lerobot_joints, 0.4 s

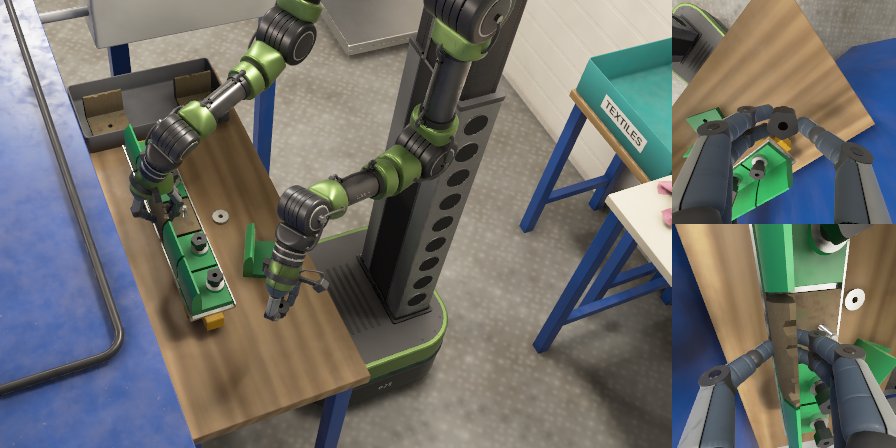R joints -28 25 61 -18 -58 -146, 597 29 946, -12 0 -99, -99 0 12, 16, tips 0 -18 144, 12 16 146, -12 15 147. L joints 18 -5 112 -16 -70 -156, 461 379 1018, 0 0 -100, 74 67 0, 25, tips 0 22 145, 12 -19 146, -12 -21 146. Torso joints 816. Base. Camera 872 1172 2438, -33 -52 -79, -91 41 11
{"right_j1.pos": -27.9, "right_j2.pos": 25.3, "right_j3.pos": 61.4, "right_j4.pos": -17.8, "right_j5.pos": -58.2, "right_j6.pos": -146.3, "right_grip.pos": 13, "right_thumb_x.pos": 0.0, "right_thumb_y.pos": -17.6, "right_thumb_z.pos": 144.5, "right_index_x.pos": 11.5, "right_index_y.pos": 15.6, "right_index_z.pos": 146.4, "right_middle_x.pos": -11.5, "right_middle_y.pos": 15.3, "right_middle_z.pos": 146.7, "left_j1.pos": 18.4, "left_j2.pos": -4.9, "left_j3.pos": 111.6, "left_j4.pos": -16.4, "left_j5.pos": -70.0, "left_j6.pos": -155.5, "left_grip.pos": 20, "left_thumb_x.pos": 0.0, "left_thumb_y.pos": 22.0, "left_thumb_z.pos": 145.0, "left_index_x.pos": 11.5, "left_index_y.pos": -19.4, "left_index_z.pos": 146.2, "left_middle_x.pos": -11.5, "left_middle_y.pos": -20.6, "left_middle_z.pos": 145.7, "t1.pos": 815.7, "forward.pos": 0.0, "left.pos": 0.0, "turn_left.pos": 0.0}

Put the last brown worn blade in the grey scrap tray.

{"right_j1.pos": -27.9, "right_j2.pos": 24.6, "right_j3.pos": 71.5, "right_j4.pos": -16.4, "right_j5.pos": -67.1, "right_j6.pos": -149.4, "right_grip.pos": 1, "right_thumb_x.pos": 0.0, "right_thumb_y.pos": 4.6, "right_thumb_z.pos": 133.7, "right_index_x.pos": 11.5, "right_index_y.pos": -2.2, "right_index_z.pos": 138.9, "right_middle_x.pos": -11.5, "right_middle_y.pos": -4.7, "right_middle_z.pos": 138.7, "left_j1.pos": 18.4, "left_j2.pos": -4.9, "left_j3.pos": 111.6, "left_j4.pos": -16.4, "left_j5.pos": -70.0, "left_j6.pos": -155.5, "left_grip.pos": 8, "left_thumb_x.pos": 0.0, "left_thumb_y.pos": 1.3, "left_thumb_z.pos": 137.5, "left_index_x.pos": 11.5, "left_index_y.pos": 0.3, "left_index_z.pos": 138.3, "left_middle_x.pos": -11.5, "left_middle_y.pos": -2.3, "left_middle_z.pos": 138.8, "t1.pos": 815.9, "forward.pos": 0.0, "left.pos": 0.0, "turn_left.pos": 0.0}
